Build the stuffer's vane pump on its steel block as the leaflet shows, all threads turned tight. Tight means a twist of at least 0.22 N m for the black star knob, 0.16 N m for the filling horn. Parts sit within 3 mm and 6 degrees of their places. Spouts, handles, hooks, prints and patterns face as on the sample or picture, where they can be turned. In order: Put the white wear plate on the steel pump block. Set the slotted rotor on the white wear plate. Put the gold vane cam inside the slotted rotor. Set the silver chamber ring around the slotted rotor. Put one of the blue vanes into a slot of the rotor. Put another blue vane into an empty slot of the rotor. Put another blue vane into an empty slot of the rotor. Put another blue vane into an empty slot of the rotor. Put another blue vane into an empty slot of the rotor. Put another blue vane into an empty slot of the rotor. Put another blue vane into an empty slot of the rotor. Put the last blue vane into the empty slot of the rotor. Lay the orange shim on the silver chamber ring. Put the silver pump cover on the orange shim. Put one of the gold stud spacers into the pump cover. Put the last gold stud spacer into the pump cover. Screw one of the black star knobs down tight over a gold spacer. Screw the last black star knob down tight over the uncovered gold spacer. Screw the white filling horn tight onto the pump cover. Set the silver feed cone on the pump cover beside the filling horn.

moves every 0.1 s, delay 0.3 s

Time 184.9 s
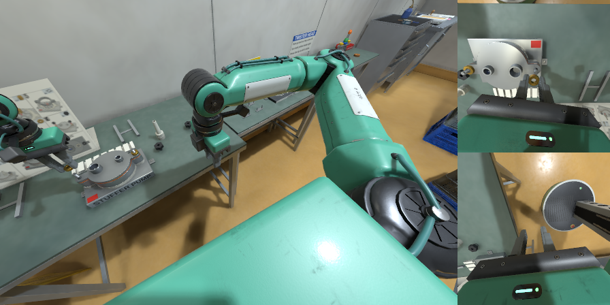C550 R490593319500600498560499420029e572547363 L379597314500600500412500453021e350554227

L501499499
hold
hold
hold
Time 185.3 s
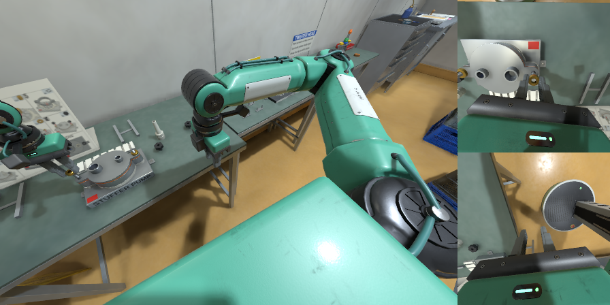C550 R490593319500600498560499420029e572547363 L379601313500600500412500453021e349556225

L501499500
L502499500
L502499500
hold
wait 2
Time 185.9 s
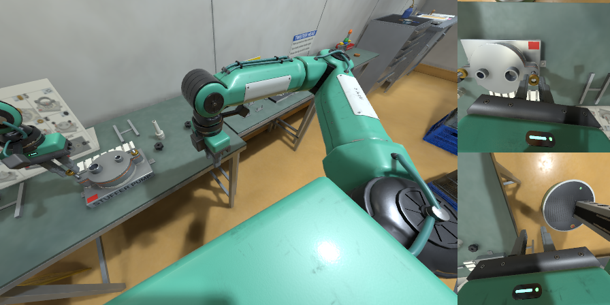C550 R490593319500600498560499420029e572547363 L379601313500600500412500453021e349556225

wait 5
L501500499
L501501499
L501502499
L501502499
L501503499
L501504499
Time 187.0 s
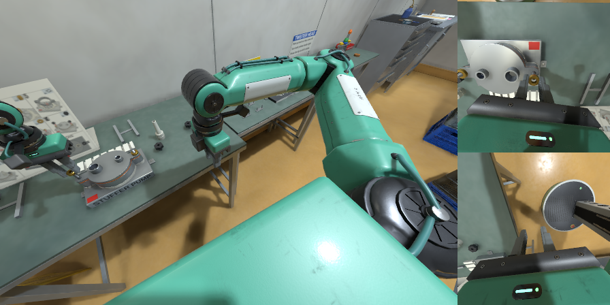C550 R490593319500600498560499420029e572547363 L379601313500600500412500453021e349556225

L501505499
L501505499
L501505500
L501505500
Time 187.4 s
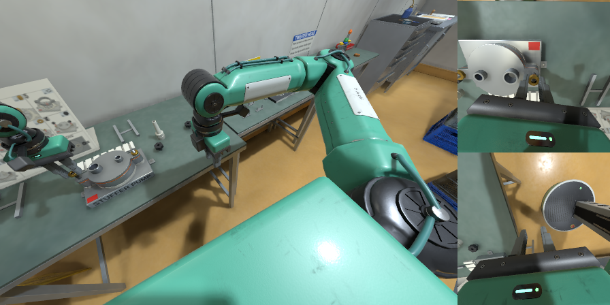C550 R490593319500600498560499420029e572547363 L379603313500600500412500453021e349556225

L501505499
L501505499501500501500
L500505499
L500505499
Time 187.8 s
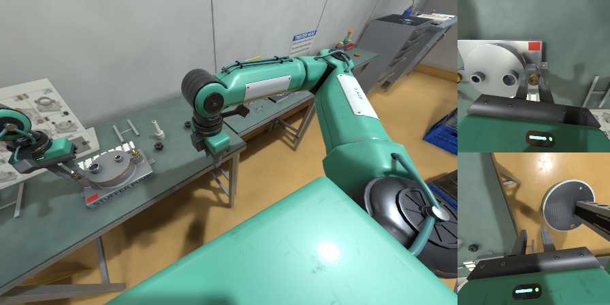C550 R490593319500600498560499420029e572547363 L380606313500600500412500453021e349558225

L501505499
L501503500
hold
hold
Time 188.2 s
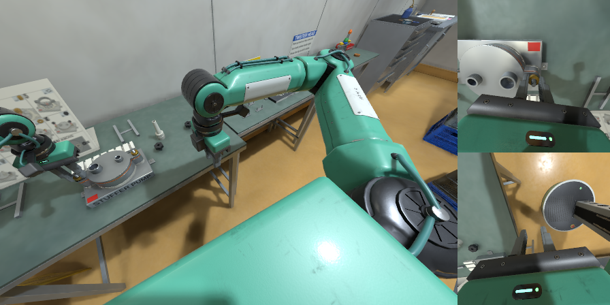C550 R490593319500600498560499420029e572547363 L379608313499600501412499453021e349559225

L501500499500500500510
L501500499500500500509
hold
hold
hold
